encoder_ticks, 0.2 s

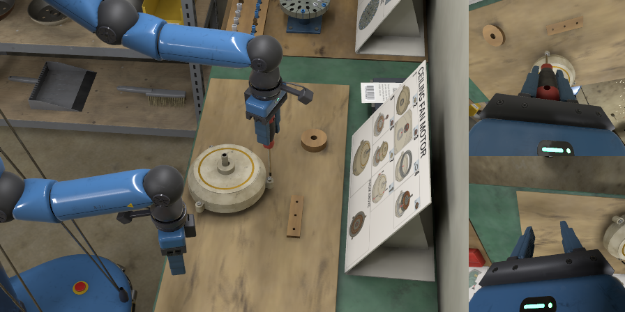R joints 2 9 95 0 -104 -11, 490 -230 139, 0 0 -100, -15 99 0, 52. L joints -15 48 44 0 -91 166, 675 54 208, 1 -1 -100, -49 -87 0, 33. Torso joints 828. Base. Camera 717 -1154 1436, -7 68 -73, 100 4 -6
2070,2150,3133,2047,861,1928,52,1876,2593,2552,2052,1009,3937,33,828,0,0,2048

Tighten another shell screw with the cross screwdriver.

2070,2150,3133,2047,861,1928,52,1876,2590,2558,2052,1006,3938,0,828,0,0,2048
